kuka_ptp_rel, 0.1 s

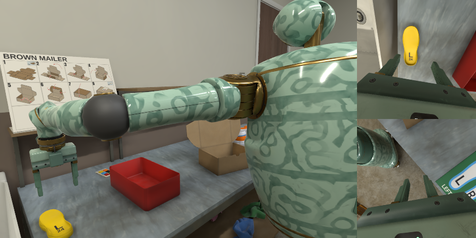R joints 89 60 -83 109 122 -100 -10, 468 -260 147, -1 17 -99, 100 0 -1, 36. L joints 111 109 -105 75 120 -102 23, 234 724 127, 1 -1 -100, 41 -91 1, 81. Torso joints 286. Base. Camera -415 504 422, 96 -23 -17, -23 -97 -2

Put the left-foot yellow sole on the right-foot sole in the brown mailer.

L: PTP_REL {A1 -0.15, A2 -0.78, A3 -0.20, A4 -2.32, A5 0.34, A6 0.30, A7 -0.23}
